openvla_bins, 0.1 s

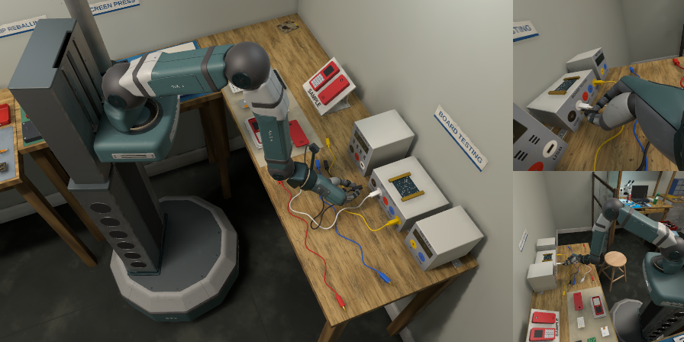R 285 53 1226, 79 -7 62, 43 78 -46, 0, tips 17 36 124, 16 57 125, 7 45 63. Base. Camera 1908, -2 -56 -83

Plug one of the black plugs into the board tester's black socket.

131 128 131 129 127 127 0 128 124 130 127 131 130 128 129 127 128 128 128
